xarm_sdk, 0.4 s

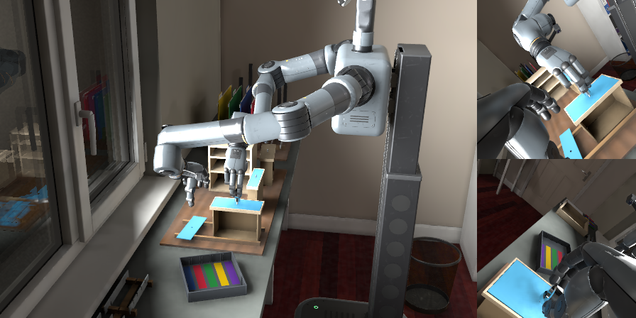R 410 234 174, 3 5 -100, -1 100 5, 24, tips 17 27 124, 25 67 124, 6 67 124, -14 43 56. L 512 359 215, -4 -26 -97, 17 95 -26, 73, tips 16 -2 124, 28 -92 125, 6 -91 125, -13 -40 67. Base. Camera 99 1905 967, 17 -91 -37, -98 -18 1
right.set_servo_cartesian([410.0, 233.6, 174.3, 177.4, 1.4, -179.8])
right.set_gripper_position(213)
right.move_thumb(17.1, 26.5, 123.8)
right.move_index(25.3, 66.9, 123.9)
right.move_middle(5.6, 67.3, 124.5)
right.move_ring(-13.6, 42.9, 56.1)
left.set_servo_cartesian([512.1, 358.7, 214.6, -164.9, 0.2, 170.0])
left.set_gripper_position(647)
left.move_thumb(16.4, -2.0, 123.6)
left.move_index(27.7, -91.6, 124.5)
left.move_middle(5.6, -91.5, 124.7)
left.move_ring(-13.1, -40.2, 66.9)
base.move(0.0, 0.0, 0.0)

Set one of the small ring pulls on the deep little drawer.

right.set_servo_cartesian([409.9, 233.5, 165.3, 177.4, 1.4, -179.7])
right.set_gripper_position(75)
right.move_thumb(17.4, 37.2, 121.5)
right.move_index(25.3, 63.8, 123.2)
right.move_middle(5.6, 60.5, 121.9)
right.move_ring(-13.5, 42.9, 56.0)
left.set_servo_cartesian([512.0, 358.7, 214.7, -164.9, 0.2, 170.0])
left.set_gripper_position(644)
left.move_thumb(16.5, -2.0, 123.6)
left.move_index(28.0, -91.1, 124.5)
left.move_middle(5.6, -91.6, 124.7)
left.move_ring(-13.2, -40.6, 66.8)
base.move(0.1, 0.0, 0.0)
